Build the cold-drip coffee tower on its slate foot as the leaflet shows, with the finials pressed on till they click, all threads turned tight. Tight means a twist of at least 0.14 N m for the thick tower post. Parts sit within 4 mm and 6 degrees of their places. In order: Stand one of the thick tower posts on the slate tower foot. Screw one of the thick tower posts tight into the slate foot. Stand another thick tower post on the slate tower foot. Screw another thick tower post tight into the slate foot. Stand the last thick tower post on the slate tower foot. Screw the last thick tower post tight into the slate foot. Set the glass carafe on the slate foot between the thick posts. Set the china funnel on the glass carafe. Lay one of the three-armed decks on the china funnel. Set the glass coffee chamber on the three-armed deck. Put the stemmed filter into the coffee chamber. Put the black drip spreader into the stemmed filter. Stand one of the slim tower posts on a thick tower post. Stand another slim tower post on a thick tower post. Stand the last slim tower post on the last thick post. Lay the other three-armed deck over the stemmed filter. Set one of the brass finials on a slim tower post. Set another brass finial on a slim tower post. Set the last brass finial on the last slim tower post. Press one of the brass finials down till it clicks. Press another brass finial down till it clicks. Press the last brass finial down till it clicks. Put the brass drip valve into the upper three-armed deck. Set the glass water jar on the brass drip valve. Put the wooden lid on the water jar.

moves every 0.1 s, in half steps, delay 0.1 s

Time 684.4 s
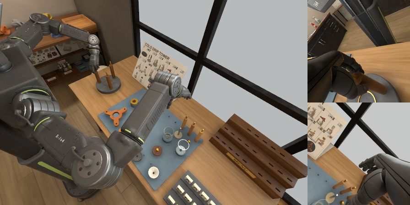C551 R530620350500600500574500567081t513490603i518589604m503590605r489590602l476588586e471590274 L402667456501600499518500598018t514475604i520444605m505444605r491464547l481465542e341596473

hold
L498498498
Lt499488497i499505499m500506498r500499500
Lt499489497
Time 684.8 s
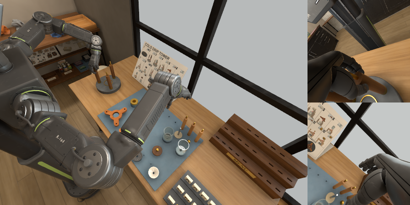C551 R530620350500600500574500567081t513490603i518589604m503590605r489590602l476588586e471591274 L402667456500600500525500597019t514476604i520444605m505444605r491464547l481465542e343594473

L498498498500498500500t499494498i500502499m500503499
L498498498500494500500t500499500i500500499m500501500r500501500
L498498498500482500500t500501500i500499500m500499500
L498498498500466500500t500501500i500498500m500498500
L496500500500436500500t500501500i500498501m500497500e450498501
